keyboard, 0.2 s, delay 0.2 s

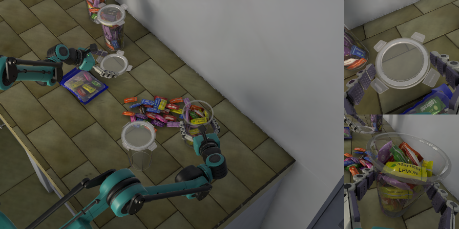R 114 1431 955, -20 36 91, 98 0 22, 96. L -228 1494 1284, 71 62 34, 43 0 -90, 113. Camera 1549, 1 82 57, 100 -2 0

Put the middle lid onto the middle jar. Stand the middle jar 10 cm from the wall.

R> x10 L> d13 r14 s14 e1 x10
